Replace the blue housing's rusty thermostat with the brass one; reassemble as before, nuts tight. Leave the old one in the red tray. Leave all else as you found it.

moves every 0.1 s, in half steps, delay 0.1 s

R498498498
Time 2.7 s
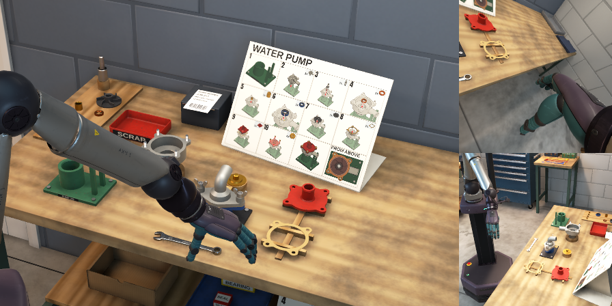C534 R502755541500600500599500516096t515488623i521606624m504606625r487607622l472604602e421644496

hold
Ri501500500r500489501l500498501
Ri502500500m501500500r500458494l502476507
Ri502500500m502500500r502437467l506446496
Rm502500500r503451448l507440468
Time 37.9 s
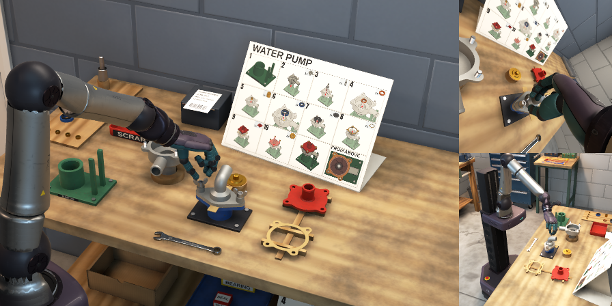C534 R490766627522597490594482530015t514532625i524562625m506562625r490540566l479539559e416671559

R494498500536646480500
R494500500538652484500
R494502498538652490500
R492518498530620496500
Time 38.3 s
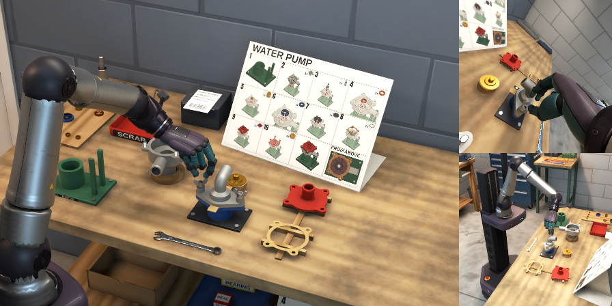C534 R490766628525596491583474451015t514532625i524562625m506562625r490540566l479539559e421678577

R494538498518572500500
R496544498498500502500
R500534496480432502500
R502518496468382506500
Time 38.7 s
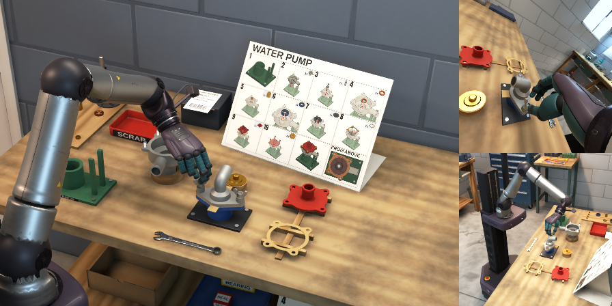C534 R489771628523597490561478424015t514532625i524562625m506562625r490540566l479539559e423682583

R502506494464358512500e478448404
R504502494462350516500
R504500496462348518500
R504500496468366518500t499502499
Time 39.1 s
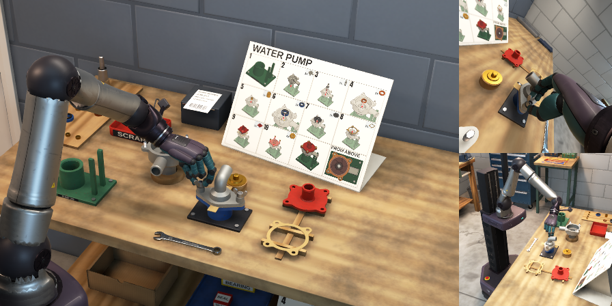C534 R490772628524597490596475491017t516530625i524562625m506561625r490540566l479539559e420673567

R502500494478392516500
R504498494486416516500t498502499
R504498494490428516500
R506496496492434514500t497502499i500499500
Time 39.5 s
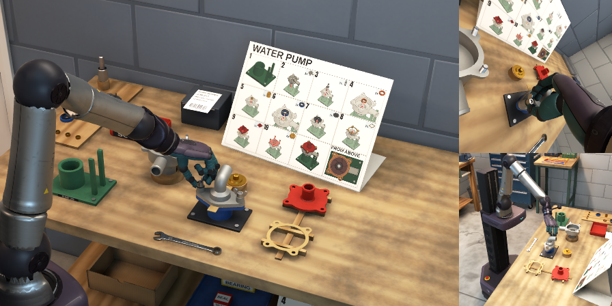C534 R490773628520597490585487550015t517532624i524563625m506562625r490540566l479539559e418671557

R506496498494436514500t496501500
R506494500496438512500i500498500
R508494500498440512500
R506496500498440512500i500498500
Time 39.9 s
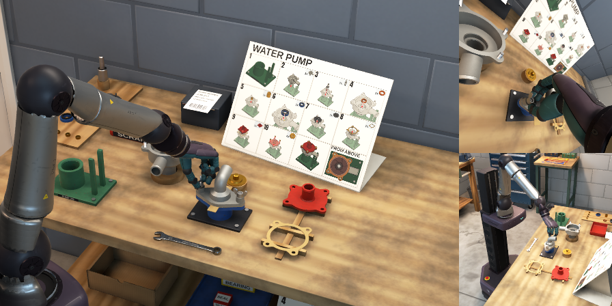C534 R490773628515599492563496577015t515532624i524563626m506562625r490540566l479539559e425671550

R506494500498440512500i500498500e588528430
R506496500496428512500
R504494502496408514500
R504494502496386516500
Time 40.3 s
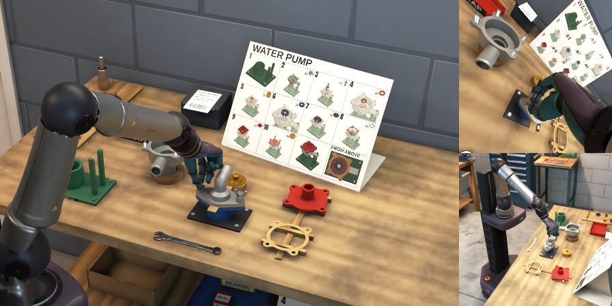C534 R490773628511599493533503595015t514532624i524562626m506562625r490540566l479539559e441677538

R504490502490366510500
R500492502486354502500
R498494504482346496500t500501500i499498499
R496496504480354496500
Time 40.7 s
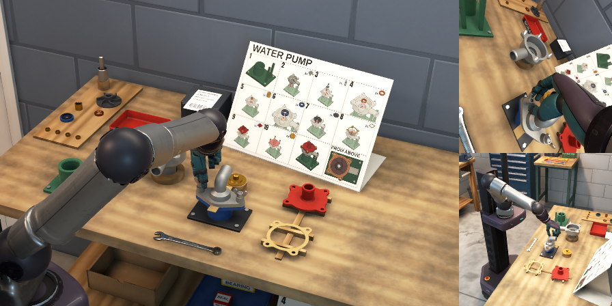C534 R490772629511599494461510592015t514532624i524562626m506562625r490540566l479539559e466696532

R496498502484396498500
R498492498492454500500e526530532
R500474496504532500500e484480476
R502456494514594502500i500497499
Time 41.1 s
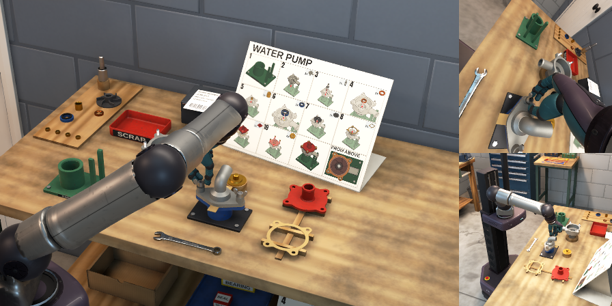C534 R490772629516599494421516559015t515532625i523563626m506562625r490540566l479539559e473703538

R504454492520634506500t500501499
R502468492524650508500t501500500
R502486494522652500500t501499500i500501500
R500498494516646492500
